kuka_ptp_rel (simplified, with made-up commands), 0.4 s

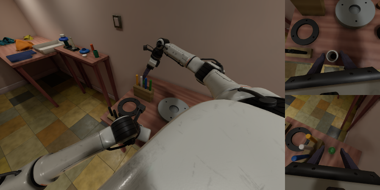R joints 58 59 -43 63 -98 79 -38, 589 -485 128, 35 23 -91, 55 -84 0, 68. L joints 62 -5 -90 103 -134 80 44, 306 -195 54, 20 -37 -91, -89 -46 0, 65. Torso joints 356. Base. Head -42 45. Camera 130 -54 547, 52 -47 -71, -67 -74 0

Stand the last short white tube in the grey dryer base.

L: PTP_REL {A1 -0.16, A2 0.33, A3 -0.32, A4 0.40, A5 -0.73, A6 -0.36, A7 0.25}
L: GRIP(26.8)
